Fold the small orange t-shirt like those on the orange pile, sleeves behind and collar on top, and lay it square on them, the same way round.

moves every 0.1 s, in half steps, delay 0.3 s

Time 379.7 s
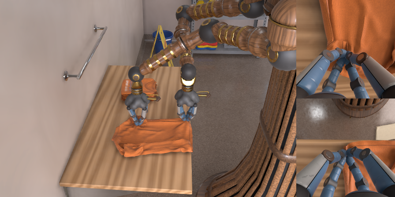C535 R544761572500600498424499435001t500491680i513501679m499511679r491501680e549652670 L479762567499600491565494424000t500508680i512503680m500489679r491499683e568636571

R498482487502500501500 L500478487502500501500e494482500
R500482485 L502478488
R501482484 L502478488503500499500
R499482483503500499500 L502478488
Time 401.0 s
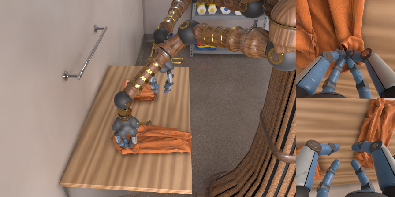C535 R511724588499599486424491436050t500465679i535500679m500535679r465500679e561627685 L467762525500600509565506425007t500514679i511500680m500487681r487500679e543631558

L501468511496500501500e508484509
L503470516
L502474520497500501500
L502482521496500499500
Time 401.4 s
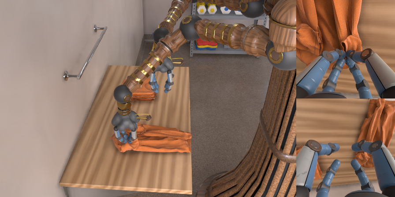C535 R511724588499599486424491436050t500465679i535500679m500535679r465500679e561627685 L467756527500600506565504424007t500514679i511500680m500487681r487500679e546626560

L502488526496500499500
L502490526496500501500
L502492526
L502496526497500501500
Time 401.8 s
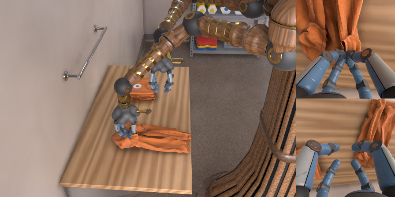C535 R511724588499599486424491436050t500465679i535500679m500535679r465500679e561627685 L467751532500600503565502424007t500514679i511500680m500487681r487500679e549625563

L502498520
L502498513498500499500
hold
hold
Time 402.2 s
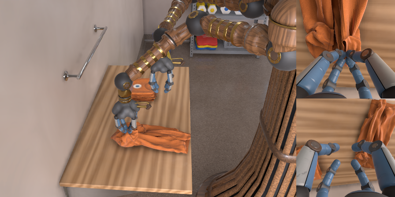C535 R511724588499599486424491436050t500465679i535500679m500535679r465500679e561627685 L467750538500600501565501424007t500514679i511500680m500487681r487500679e553626565

hold
hold
hold
hold
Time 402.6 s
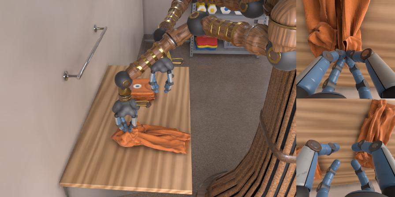C535 R511724588499599486424491436050t500465679i535500679m500535679r465500679e561627685 L467750539500600500565500424007t500514679i511500680m500487681r487500679e553626565

hold
hold
hold
hold
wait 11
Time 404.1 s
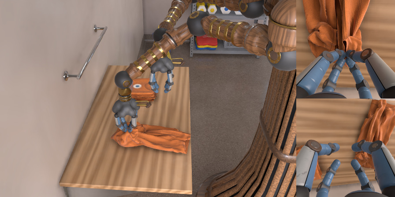C535 R511724588499599486424491436050t500465679i535500679m500535679r465500679e561627685 L467750539500600500565500424007t500514679i511500680m500487681r487500679e553626565

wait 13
L501500504499500502500e495502496
L501504511497500501500
L503510516496500501500
L505514518496500501500
L502514520496500501500
L502516515496500501500
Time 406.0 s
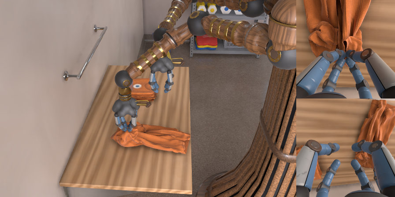C535 R511724588499599486424491436050t500465679i535500679m500535679r465500679e561627685 L467751541500600498565499424007t500514679i511500680m500487681r487500679e554627565

L501520511496500501500
L501520511495500503500
L501522509495500503500
L504522508496500501500
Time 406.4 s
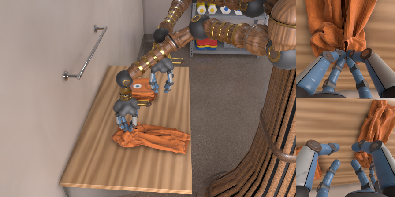C535 R511724588499599486424491436050t500465679i535500679m500535679r465500679e561627685 L467756545499600494565496424007t500514679i511500680m500487681r487500679e556632565

L503518505496500501500e495520494
L502512501
L500506500m498535473
hold
